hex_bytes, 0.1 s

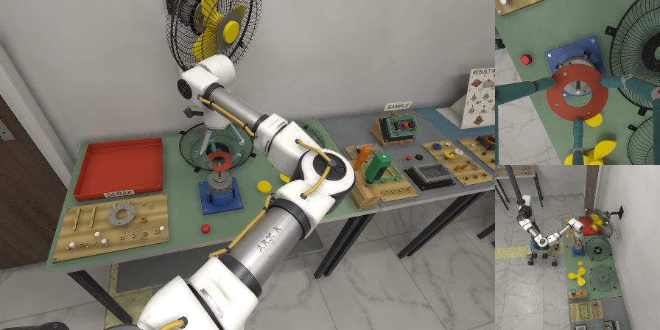R -58 597 600, 1 100 0, 56 0 83, 74, tips 0 -43 199, 39 22 199, -37 22 199. Base. Camera 1601, 4 72 69, 100 -6 0

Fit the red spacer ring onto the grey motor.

7F980889D80780183DA8A800800800800800800800800800800800800
